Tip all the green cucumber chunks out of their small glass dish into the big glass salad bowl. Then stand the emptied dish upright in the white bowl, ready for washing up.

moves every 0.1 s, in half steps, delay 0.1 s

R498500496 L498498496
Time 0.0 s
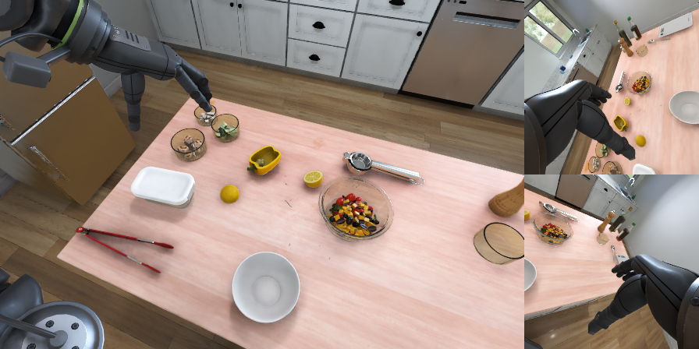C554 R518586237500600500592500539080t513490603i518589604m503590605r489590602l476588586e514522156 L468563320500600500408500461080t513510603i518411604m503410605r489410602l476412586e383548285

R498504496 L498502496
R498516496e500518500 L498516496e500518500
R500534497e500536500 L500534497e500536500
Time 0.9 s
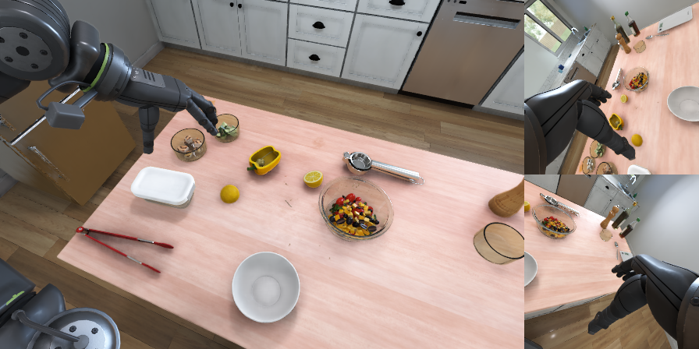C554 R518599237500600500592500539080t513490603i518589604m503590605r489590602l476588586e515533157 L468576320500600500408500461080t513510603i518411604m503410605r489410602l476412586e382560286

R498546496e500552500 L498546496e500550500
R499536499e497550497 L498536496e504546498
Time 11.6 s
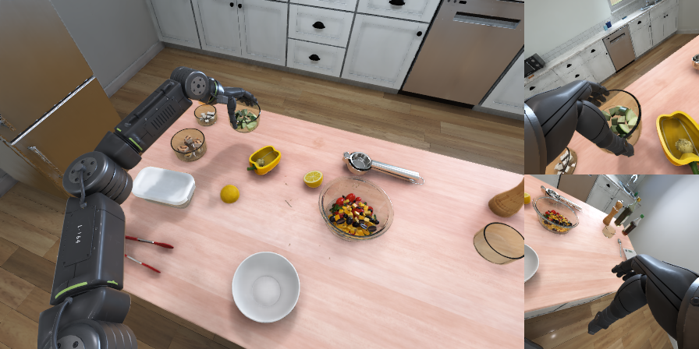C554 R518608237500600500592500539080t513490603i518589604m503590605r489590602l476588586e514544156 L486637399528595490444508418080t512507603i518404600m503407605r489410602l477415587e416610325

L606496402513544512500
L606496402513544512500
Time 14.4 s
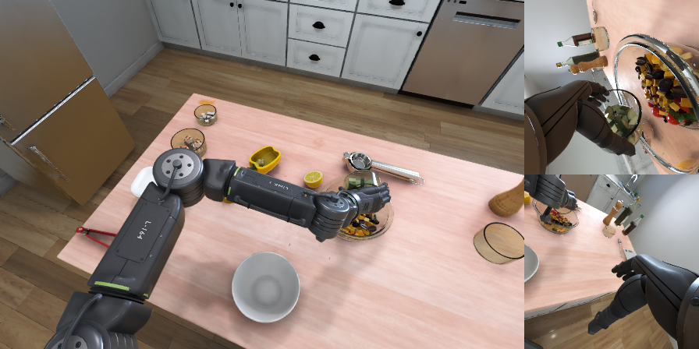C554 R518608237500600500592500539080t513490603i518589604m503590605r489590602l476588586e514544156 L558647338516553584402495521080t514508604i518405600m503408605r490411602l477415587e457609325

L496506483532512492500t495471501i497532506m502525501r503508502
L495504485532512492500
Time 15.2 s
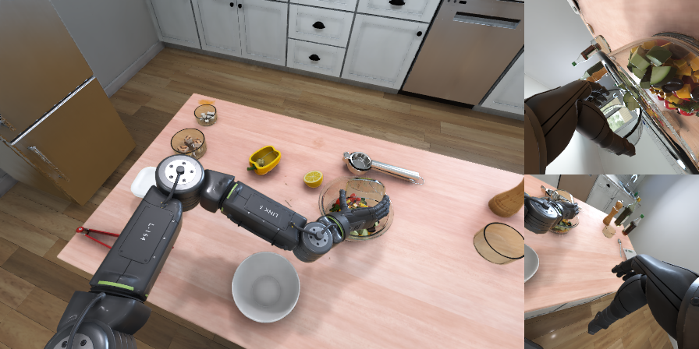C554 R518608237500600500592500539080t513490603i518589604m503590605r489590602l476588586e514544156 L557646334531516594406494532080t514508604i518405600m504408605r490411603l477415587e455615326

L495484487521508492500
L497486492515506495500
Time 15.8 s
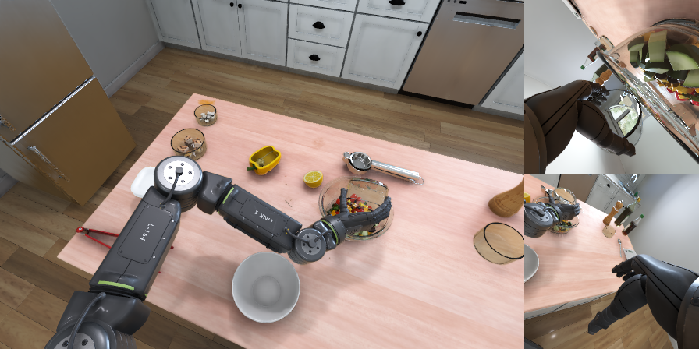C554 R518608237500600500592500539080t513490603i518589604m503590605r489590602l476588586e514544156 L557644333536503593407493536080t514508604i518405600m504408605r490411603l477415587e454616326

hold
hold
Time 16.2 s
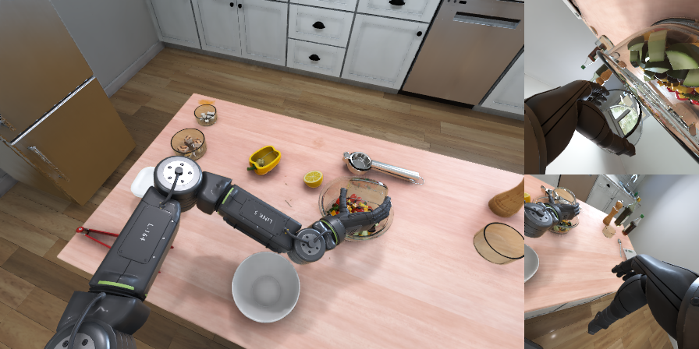C554 R518608237500600500592500539080t513490603i518589604m503590605r489590602l476588586e514544156 L557643333536503593407494536080t514508604i518405600m504408605r490411603l477415587e453616326

hold
hold
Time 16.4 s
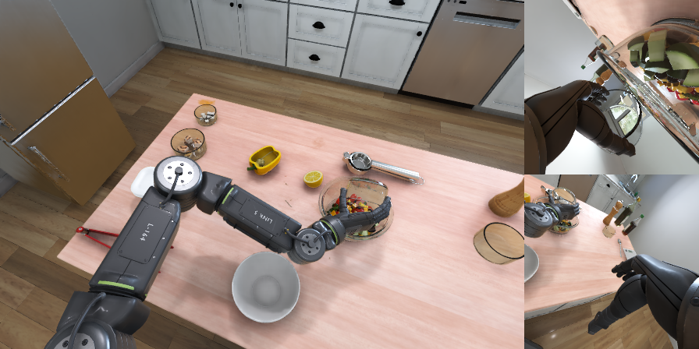C554 R518608237500600500592500539080t513490603i518589604m503590605r489590602l476588586e514544156 L557643333536502593407494536080t514508604i518405600m504408605r490411603l477415587e453616326

L499498499
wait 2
L496494496497500500500
L491492492492500503500
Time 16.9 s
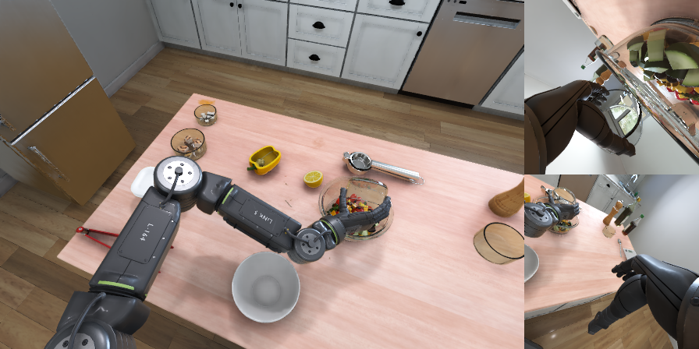C554 R518608237500600500592500539080t513490603i518589604m503590605r489590602l476588586e514544156 L557644333536502593407494536080t514508604i518405600m504408605r490411603l477415587e453616326

L484484485483500506500
L475478480475498510500e482476505
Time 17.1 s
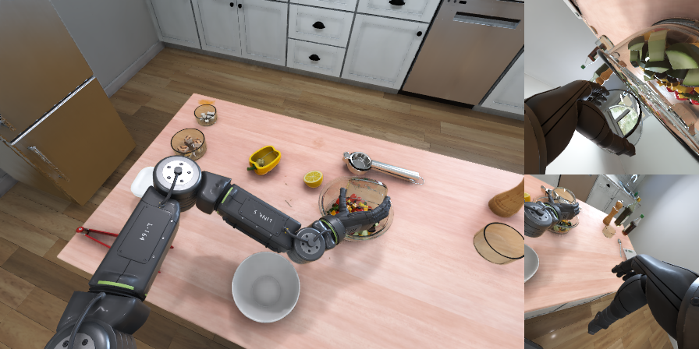C554 R518608237500600500592500539080t513490603i518589604m503590605r489590602l476588586e514544156 L557643333536504593407494536080t514508604i518405600m504408605r490411603l477415587e453616326

Re500500503 L466472474466498510500e473468505
L462468470459498512500
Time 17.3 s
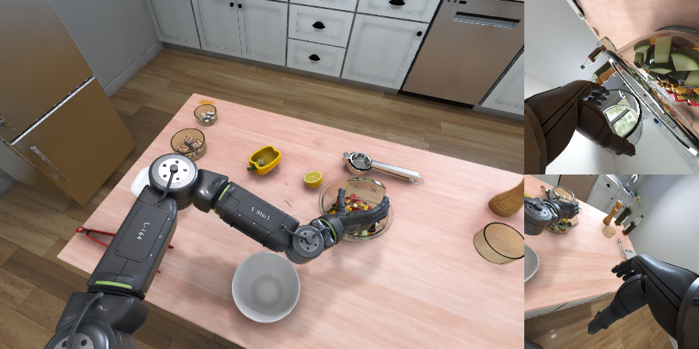C554 R518608237500600500592500539080t513490603i518589604m503590605r489590602l476588586e514544156 L555642331536511593407494536080t514508604i518405600m504408605r490411603l477415587e451614327

L459466468455498513500
L456464468454498515500i498532506
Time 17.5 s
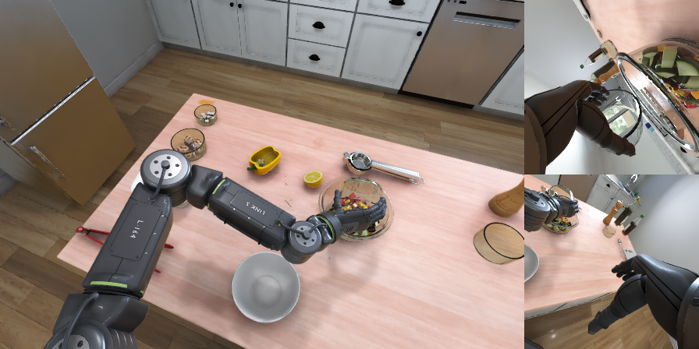C554 R518608237500600500592500539080t513490603i518589604m503590605r489590602l476588586e514544156 L552640329534523591407495536080t514508604i518405600m504408605r490411603l477415587e448611327

L456466468454500515500
L455468466454500515500
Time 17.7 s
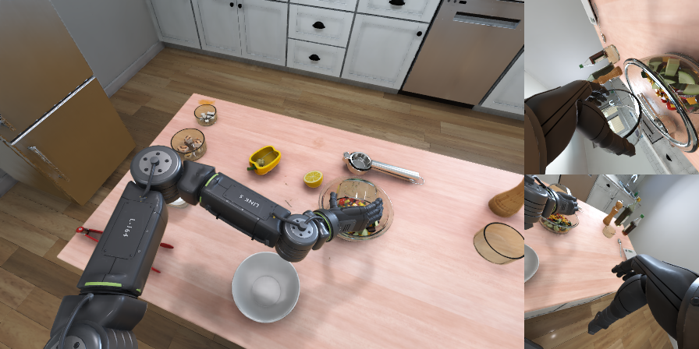C554 R518608237500600500592500539080t513490603i518589604m503590605r489590602l476588586e514544156 L548638327533536587407496536080t514508604i518405600m504408605r490411603l477415587e445609327

L452474464454498515500
L446480461453498516500
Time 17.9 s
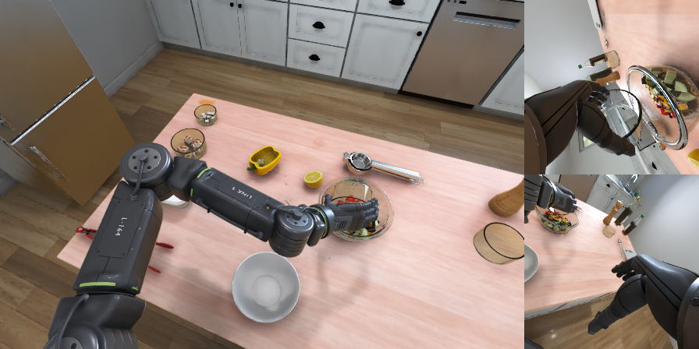C554 R518608237500600500592500539080t513490603i518589604m503590605r489590602l476588586e514544156 L544636324531549582407497537080t514508604i519405601m504408605r490411603l477415587e442607328

L442486457453498516500
L439492454453498516500
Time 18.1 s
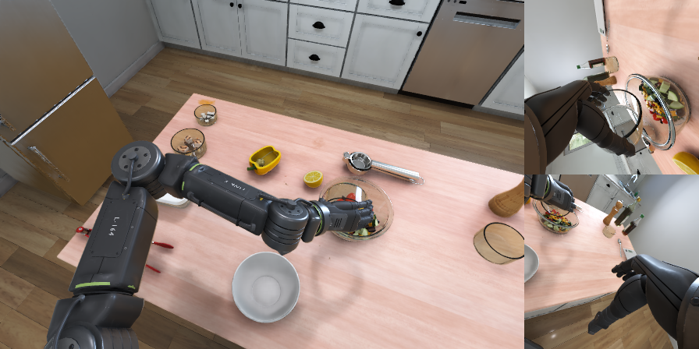C554 R518608237500600500592500539080t513490603i518589604m503590605r489590602l476588586e514544156 L540635321528561574407498537080t514508603i519405601m504408605r490411603l477415587e439606328

L436494452452498513500
L434498453452498513500
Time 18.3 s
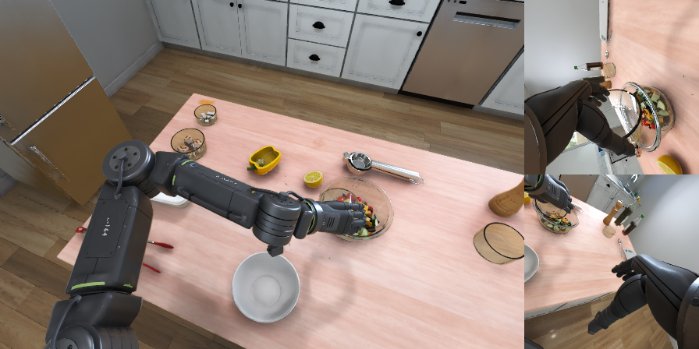C554 R518608237500600500592500539080t513490603i518589604m503590605r489590602l476588586e514544156 L535634317525572565407499537080t514508603i519405601m504408605r490411603l477415587e435606328

L434498453454498515500
L434498453453498516500
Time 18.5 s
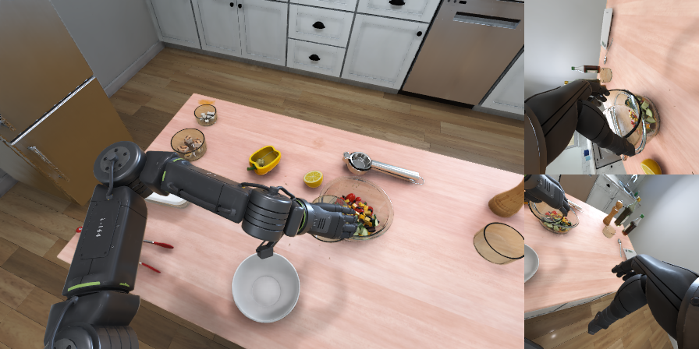C554 R518608237500600500592500539080t513490603i518589604m503590605r489590602l476588586e514544156 L530635313522581555407501536080t514508603i519405601m504408605r490411603l477415587e431606327

L436498452453498516500
L434498453453498516500
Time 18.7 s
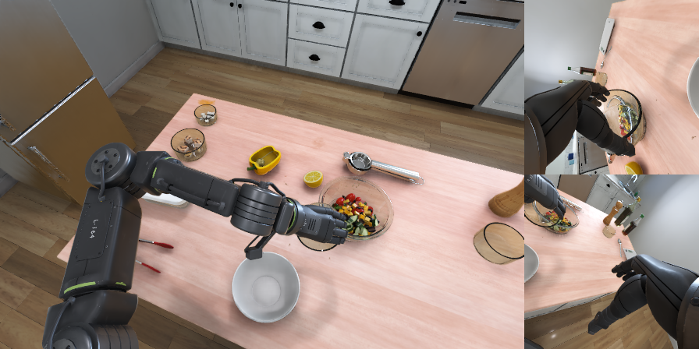C554 R518608237500600500592500539080t513490603i518589604m503590605r489590602l476588586e514544156 L524635308518588544407501536080t514508603i519405601m504408605r490411603l477415587e427607327

L434500453453498516500
L434500453453498516500
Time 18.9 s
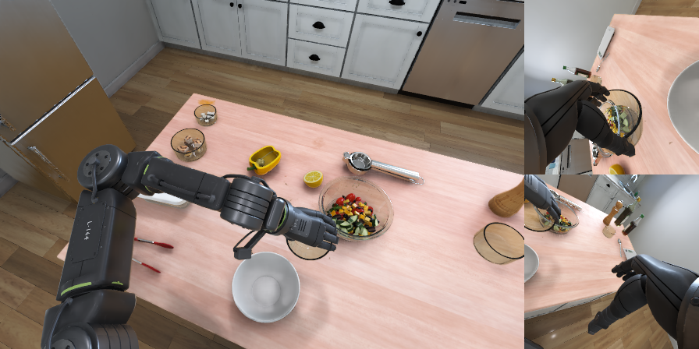C554 R518608237500600500592500539080t513490603i518589604m503590605r489590602l476588586e514544156 L519635304514594531406502535080t514508603i519405601m504408605r490411603l477415587e423607326

L436500454453498516500
L436502454453498516500
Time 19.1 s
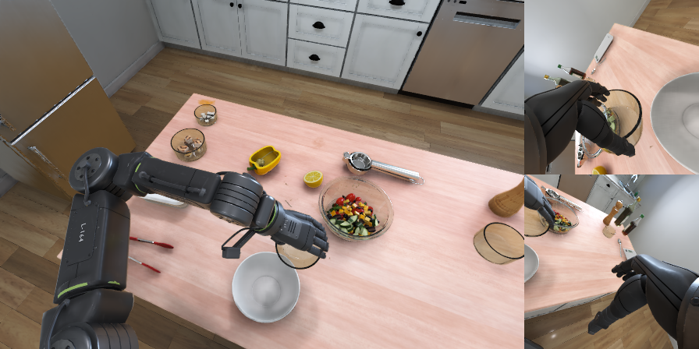C554 R518608237500600500592500539080t513490603i518589604m503590605r489590602l476588586e514544156 L513635300510598518406503534080t514508603i519405601m504408605r490411603l477415587e419608326

L440506459453498516500
L446514461453498516500
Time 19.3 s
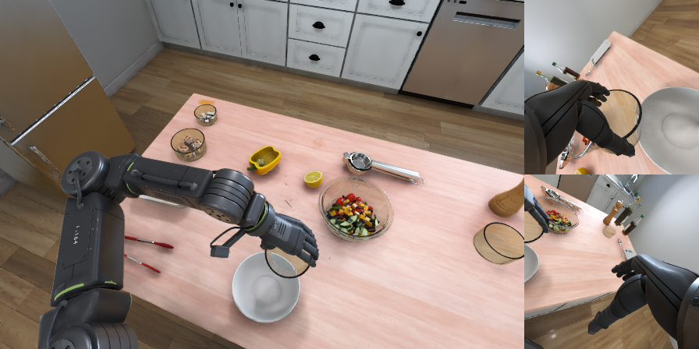C554 R518608237500600500592500539080t513490603i518589604m503590605r489590602l476588586e514544156 L508636296505600504406504533080t513508603i519405601m504408605r490411603l477415587e415610324

L456522468453498516500
L466530474454498515500
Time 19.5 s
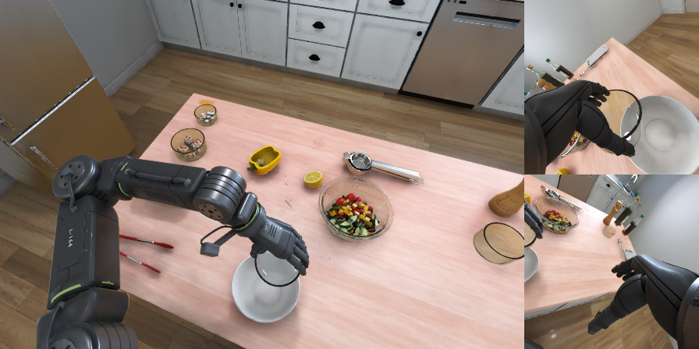C554 R518608237500600500592500539080t513490603i518589604m503590605r489590602l476588586e514544156 L503637292501600491405504532080t513508603i519405601m504408605r490411603l477415587e411611323

L477534481458498513500
L482534487462496511500
